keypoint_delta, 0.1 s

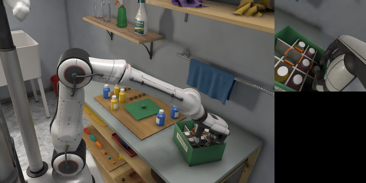R 339 685 759, 5 100 1, 96 -5 26, 11, tips 24 43 155, 25 88 157, 9 64 89, -15 61 80, -31 59 73. Base. Camera 787, 2 50 87, 100 -4 0

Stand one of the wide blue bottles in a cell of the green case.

R496473505491500498509499503t500494500i499508500m500499509r500497508l501497506 B500500500
